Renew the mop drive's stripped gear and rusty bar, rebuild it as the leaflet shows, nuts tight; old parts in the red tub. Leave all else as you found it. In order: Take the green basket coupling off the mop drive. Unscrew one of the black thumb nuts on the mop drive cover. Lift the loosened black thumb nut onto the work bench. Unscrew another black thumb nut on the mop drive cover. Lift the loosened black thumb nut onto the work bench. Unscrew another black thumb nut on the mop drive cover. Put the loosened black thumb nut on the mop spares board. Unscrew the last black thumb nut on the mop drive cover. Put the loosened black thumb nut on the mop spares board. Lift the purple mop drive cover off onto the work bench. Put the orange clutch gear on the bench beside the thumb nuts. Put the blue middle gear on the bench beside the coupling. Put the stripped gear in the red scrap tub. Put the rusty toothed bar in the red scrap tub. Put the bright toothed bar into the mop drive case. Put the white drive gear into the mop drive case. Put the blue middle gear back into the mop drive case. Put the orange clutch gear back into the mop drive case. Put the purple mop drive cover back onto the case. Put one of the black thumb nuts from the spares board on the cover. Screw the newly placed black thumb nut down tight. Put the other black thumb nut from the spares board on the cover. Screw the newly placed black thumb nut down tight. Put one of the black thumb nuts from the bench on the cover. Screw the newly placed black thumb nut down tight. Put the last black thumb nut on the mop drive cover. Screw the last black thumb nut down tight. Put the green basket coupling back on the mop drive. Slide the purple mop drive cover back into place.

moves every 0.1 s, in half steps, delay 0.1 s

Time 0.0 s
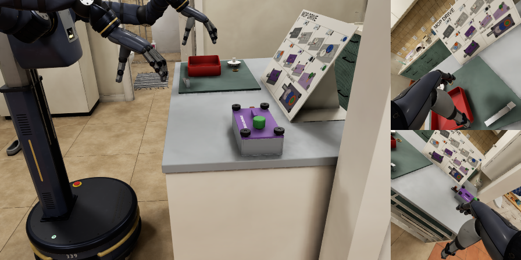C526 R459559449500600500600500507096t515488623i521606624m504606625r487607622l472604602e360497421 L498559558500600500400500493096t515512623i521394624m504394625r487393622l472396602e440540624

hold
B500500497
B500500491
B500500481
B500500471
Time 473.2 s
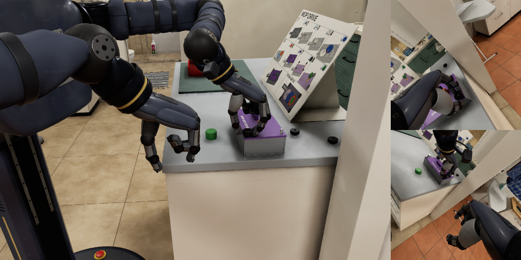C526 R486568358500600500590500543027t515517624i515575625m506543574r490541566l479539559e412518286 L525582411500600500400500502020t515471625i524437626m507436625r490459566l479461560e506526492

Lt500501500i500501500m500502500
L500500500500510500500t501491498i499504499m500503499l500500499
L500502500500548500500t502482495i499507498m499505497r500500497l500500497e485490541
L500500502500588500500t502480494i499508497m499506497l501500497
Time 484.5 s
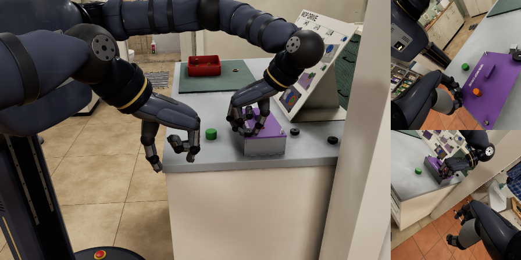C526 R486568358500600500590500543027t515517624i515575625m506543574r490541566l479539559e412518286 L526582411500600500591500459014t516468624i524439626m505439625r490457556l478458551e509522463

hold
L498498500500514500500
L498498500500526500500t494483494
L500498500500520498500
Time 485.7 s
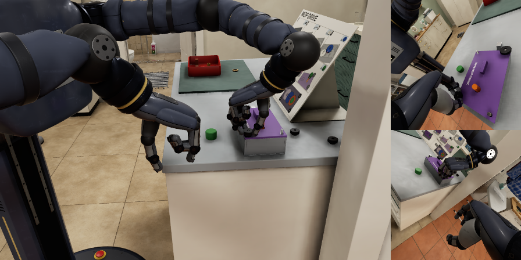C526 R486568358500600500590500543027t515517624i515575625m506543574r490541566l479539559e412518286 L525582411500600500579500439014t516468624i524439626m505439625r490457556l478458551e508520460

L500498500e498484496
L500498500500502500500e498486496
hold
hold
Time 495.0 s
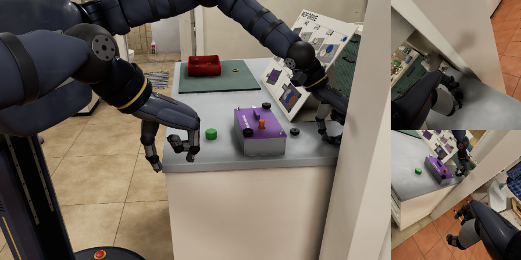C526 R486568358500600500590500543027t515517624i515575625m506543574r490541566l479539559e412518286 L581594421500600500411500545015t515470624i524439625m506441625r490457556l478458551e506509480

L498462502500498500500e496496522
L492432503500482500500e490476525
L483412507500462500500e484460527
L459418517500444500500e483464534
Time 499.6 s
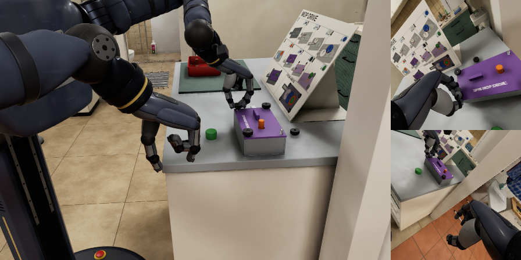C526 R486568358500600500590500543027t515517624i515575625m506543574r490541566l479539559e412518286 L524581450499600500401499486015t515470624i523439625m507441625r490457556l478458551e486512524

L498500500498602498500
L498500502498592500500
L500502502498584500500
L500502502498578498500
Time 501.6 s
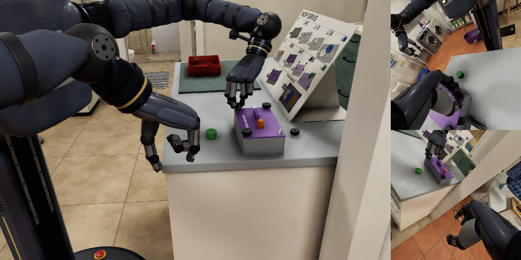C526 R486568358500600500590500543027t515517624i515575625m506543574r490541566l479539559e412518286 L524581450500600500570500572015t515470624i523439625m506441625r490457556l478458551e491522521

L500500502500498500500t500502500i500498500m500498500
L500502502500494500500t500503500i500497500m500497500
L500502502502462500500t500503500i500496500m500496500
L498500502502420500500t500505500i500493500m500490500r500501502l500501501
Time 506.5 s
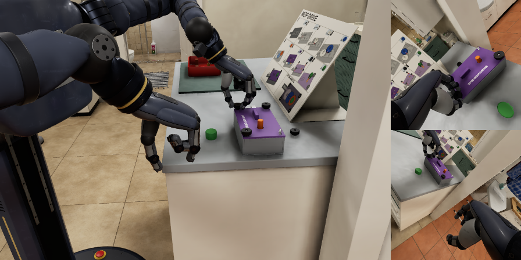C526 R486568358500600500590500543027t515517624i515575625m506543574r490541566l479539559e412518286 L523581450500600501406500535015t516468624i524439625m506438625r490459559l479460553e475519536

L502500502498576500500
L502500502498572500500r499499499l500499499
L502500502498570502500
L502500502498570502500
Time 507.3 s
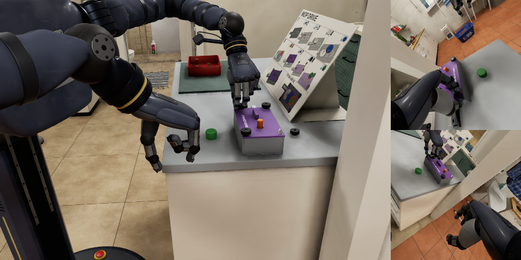C526 R486568358500600500590500543027t515517624i515575625m506543574r490541566l479539559e412518286 L524582451501600501494499600015t516469624i524439625m506438625r490457556l478458551e477522534

L502500498498604502500
L502500498500608502500
L502498498500578502500
L500498498500534502500
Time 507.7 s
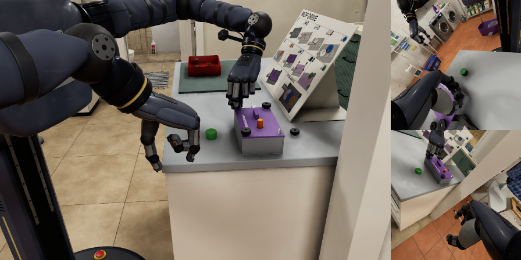C526 R486568358500600500590500543027t515517624i515575625m506543574r490541566l479539559e412518286 L524582451501600500565499576015t516469624i524439625m506438625r490457556l478458551e490522522

hold
hold
Lt500484495i499508498m500508497
L500500498500498500500t500493498i499503499m500504499
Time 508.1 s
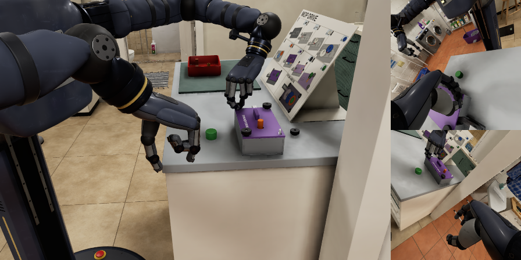C526 R486568358500600500590500543027t515517624i515575625m506543574r490541566l479539559e412518286 L524582451500600500570500571015t515469624i523440625m506438625r490457556l478458551e490522521

L500500498500496500500t500501500i500499500m500499500
L500500500500486500500t500501500i500498500m500498500
L500500500500450500500t500502500i500497500m500497500
L500500500500412500500t500503500i500496500m500496500
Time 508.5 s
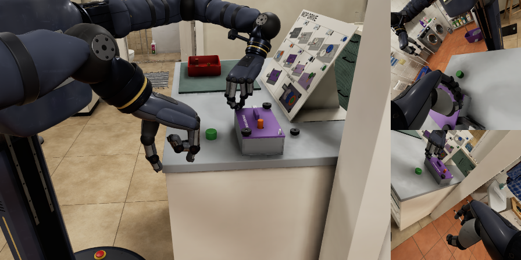C526 R486568358500600500590500543027t515517624i515575625m506543574r490541566l479539559e412518286 L524582451500600500566500575019t515471624i524438625m506437625r490457556l478458551e490522522

L498498502500398500500t500506500i500492500m500494500r500502502l500501502
L496498502498398500500t500504500i500493500r500501504l500501503
L498498500498408500500
L500500500500418500500i500499500r500501506l501501505
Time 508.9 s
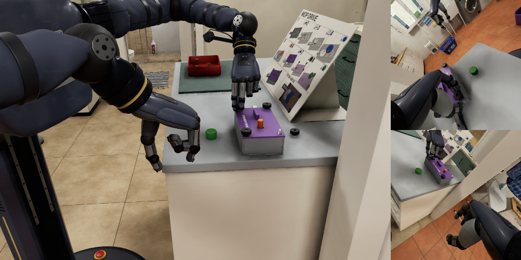C526 R486568358500600500590500543027t515517624i515575625m506543574r490541566l479539559e412518286 L524582451500600500501500600030t515476624i524431625m506431625r490459558l478459553e477524534

L500500500500422500500m500499500
L498500498500424500500r500501505l501501504e481498510
L498500498500426500500r500500502
L500498500500426498500r500500502
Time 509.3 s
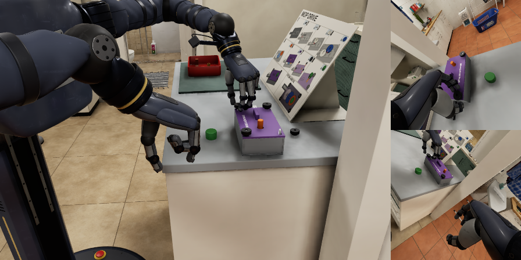C526 R486568358500600500590500543027t515517624i515575625m506543574r490541566l479539559e412518286 L524582451499600500439499579032t515476624i524430625m506430625r490460565l479461558e470524539

L500500500500422500500l500500501
L502500498500418500500
L502500498500412500500
L502500498500400500500e573484440
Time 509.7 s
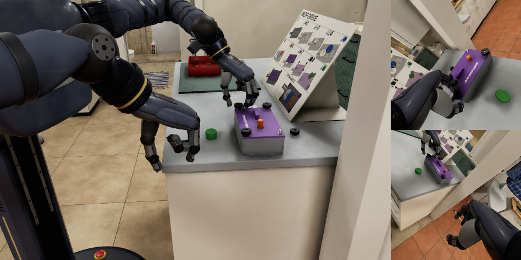C526 R486568358500600500590500543027t515517624i515575625m506543574r490541566l479539559e412518286 L524582451499600500407500538032t515476624i524430625m506429625r490460566l479461559e474524537

L502500498502392500500
L502500500502390500500e584484405
L502502500502390502500
L502500500502390502500e562482404
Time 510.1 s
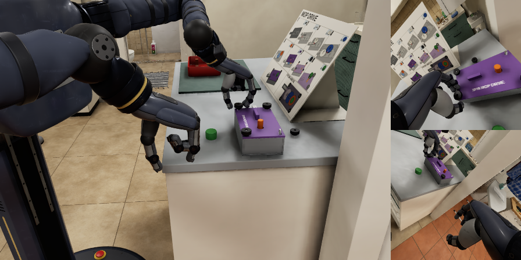C526 R486568358500600500590500543027t515517624i515575625m506543574r490541566l479539559e412518286 L524582451501600498412500452032t515476624i524430625m506429625r490460566l479461560e494521516

L498500498502390504500e548452408
L500498500502390504500e535432409
L500498500502402502500e520436426
L500498500502434502500e510460453
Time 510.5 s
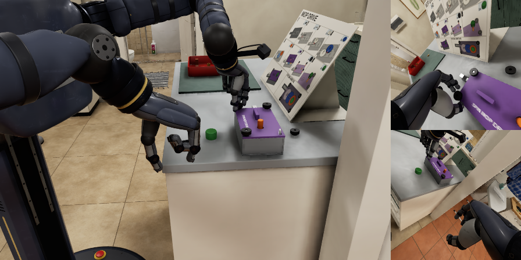C526 R486568358500600500590500543027t515517624i515575625m506543574r490541566l479539559e412518286 L524582451501600499476499403032t515476624i524430625m506429625r490460566l479461560e502509498

L500498500502466502500
L500498502500486502500
hold
L500500500500500500500
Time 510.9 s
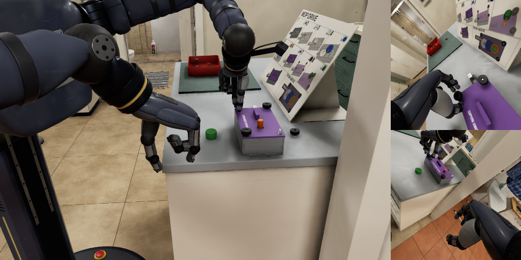C526 R486568358500600500590500543027t515517624i515575625m506543574r490541566l479539559e412518286 L524581451500600500500500400032t515476624i524430625m506429625r490460566l479461560e502507496

hold
Lt500496500i500505500m500505500
hold
L500500500500502500500i500505500m500505500
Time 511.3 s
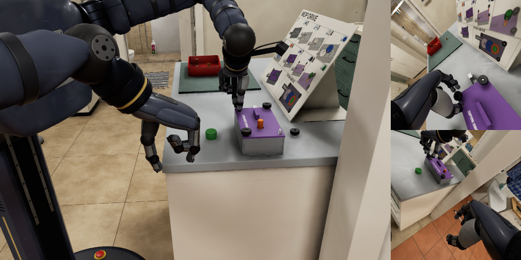C526 R486568358500600500590500543027t515517624i515575625m506543574r490541566l479539559e412518286 L524581451500600500499500400028t515475624i524432625m506432625r490460566l479461560e502507496

Lt500497500i500505500m500505500
L500500500500502500500t500497500i500505500m500505500
Li500505500m500505500
L500500500500502500500t500499500i500505500m500500499
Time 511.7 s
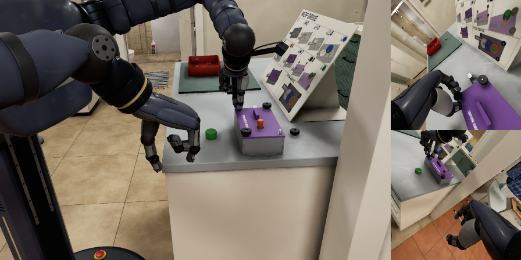C526 R486568358500600500590500543027t515517624i515575625m506543574r490541566l479539559e412518286 L524582451500600500498500400019t515471624i524438626m506437626r490460566l479461560e502507496

Lt500498499i500502499m500502499
L500500498500520500500t501490497i499504498m500505497r500500498l500500498
L500500500500562500500t502486496i499506497m499507497r500500497l501500497
L498500500498598500500t501487497e478486544
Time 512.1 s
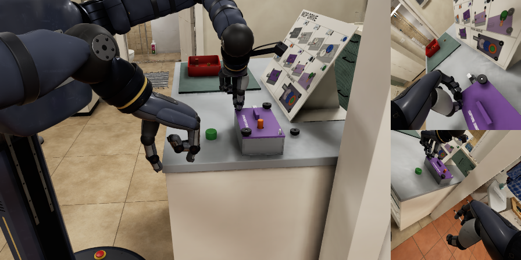C526 R486568358500600500590500543027t515517624i515575625m506543574r490541566l479539559e412518286 L525582451500600500485500401017t515470623i524439625m507438625r490460565l478461559e501507498

L498500502500610500500t501487497i499506498m500507498r500500497l501499497
L498500502500612500500t501486496i498507498m500507498r500500497
L498500502500612500500t500483495i498508498m500508498l500500498
L498500502500612500500t500483494i498509497m499509496r500500497l500500498
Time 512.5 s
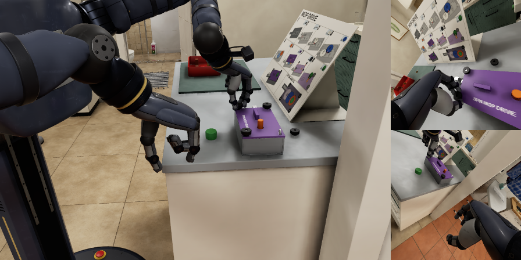C526 R486568358500600500590500543027t515517624i515575625m506543574r490541566l479539559e412518286 L524582450499600500416500445016t516469624i524439625m506438625r490460561l479460555e493507515

L498500502498610500500l500500498
L498500504498604500500r500499497l500499498
L498500504498594498500
L500500502498584498500
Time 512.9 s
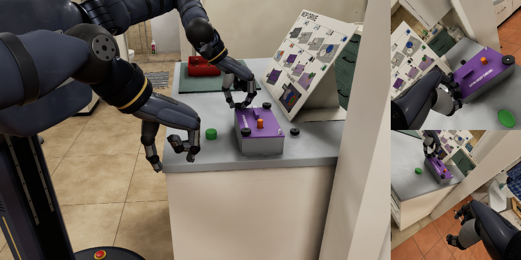C526 R486568358500600500590500543027t515517624i515575625m506543574r490541566l479539559e412518286 L524582451499600501403499523015t516469624i523440625m505439625r490459558l479459553e477516534

L500500502498578500500t499483495m500508497r500499498l500499498
L502500502498574500500
L502500502498572500500
L502500504498570500500r499498499e500510500
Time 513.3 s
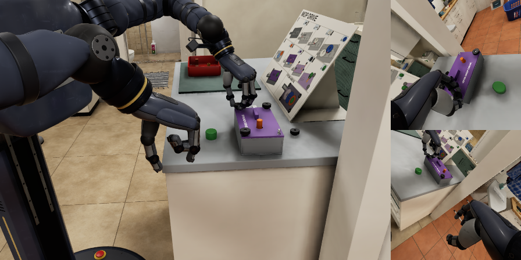C526 R486568358500600500590500543027t515517624i515575625m506543574r490541566l479539559e412518286 L524582451500600501433500574015t515469624i523440625m505439625r490458556l478458551e471520539

L504500502500570502500
L504500502500572502500e525510486
L502500502498574502500
L502500500498586502500e547514466
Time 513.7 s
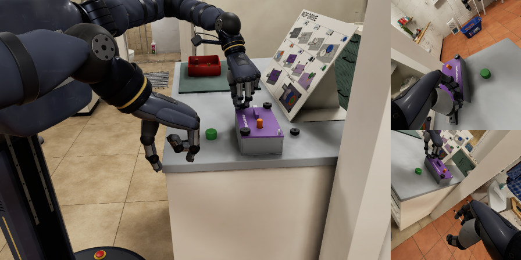C526 R486568358500600500590500543027t515517624i515575625m506543574r490541566l479539559e412518286 L524582451501600501474499597015t515469624i523440625m506439625r490457556l478458551e473521537

L502500500500598502500
L502500498500606502500
L502500496500606502500
L500500496498570502500e544494450
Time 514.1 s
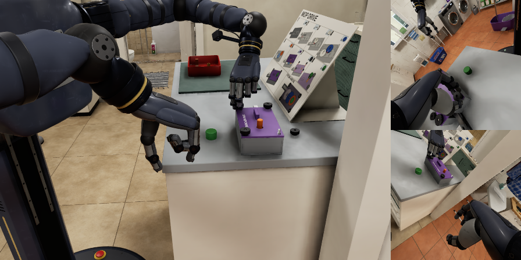C526 R486568358500600500590500543027t515517624i515575625m506543574r490541566l479539559e412518286 L525582451501600500553499585015t515469624i523440625m506439625r490457556l478458551e488524524

L500500498500526502500
hold
L498500500t498488496i500505498m501506497
Lt499491497i500504499m501505498
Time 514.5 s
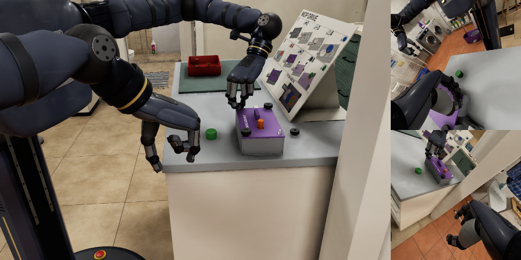C526 R486568358500600500590500543027t515517624i515575625m506543574r490541566l479539559e412518286 L525582451500600500570500571015t514469624i523440625m506439625r490457556l478458551e491522521

Lt500496499i500501500m500502499
Lt501500500i499499500m499500500
L500500500500496500500t501501500i499498500m499498500
L500500500500488500500t501502500i500496500m499497500
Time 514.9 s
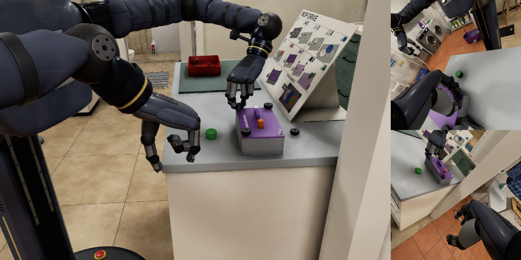C526 R486568358500600500590500543027t515517624i515575625m506543574r490541566l479539559e412518286 L525582451500600500570500572018t513471624i523439625m506437625r490457556l478458551e491523521

L500500500500454500500t501504500i500495500m500496500
L500500502500414500500t501506500i500493500m500494500r500501502l500501501
L498498504500398500500t501504500i500494500m501495500r500502506l501502506
L498498502498398498500r500502504l500502504
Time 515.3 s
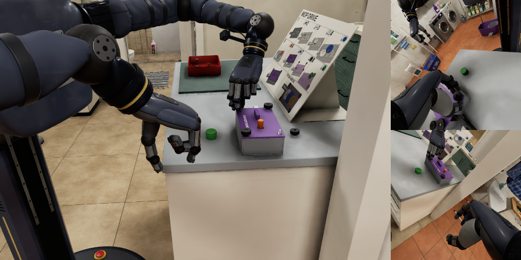C526 R486568358500600500590500543027t515517624i515575625m506543574r490541566l479539559e412518286 L525582451500600501531499595029t515476624i523433625m506432625r490458557l478459551e481524531

L498498498498406498500r501503504
L500498498500418500500r500501505l501501503
L500500498500424500500l501501503
L500500500500424500500
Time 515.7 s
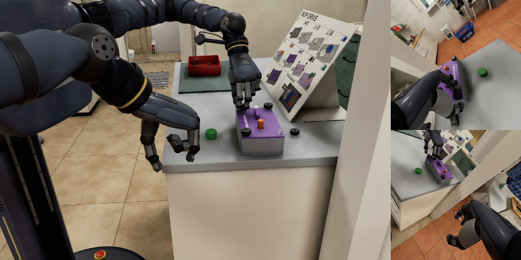C526 R486568358500600500590500543027t515517624i515575625m506543574r490541566l479539559e412518286 L525582451500600501471499596032t515477624i523430625m506430625r490461562l478461555e473524537

L498500500500426500500r500500502l500500502e488494505
L498498498500426498500r500500501
L500498498500422498500i500499500
L502500498500418500500
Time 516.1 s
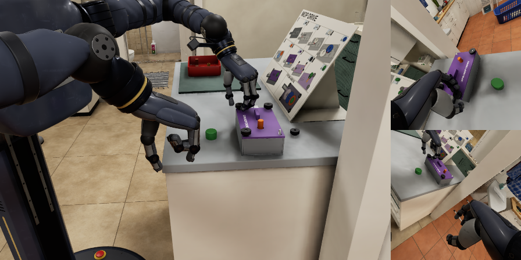C526 R486568358500600500590500543027t515517624i515575625m506543574r490541566l479539559e412518286 L524582451500600500424499566032t515477624i523430625m506430625r490460566l479461559e471524539

L502500498500412500500
L502500498500402500500
L502500498500394500500e584486419
L502500498502390500500
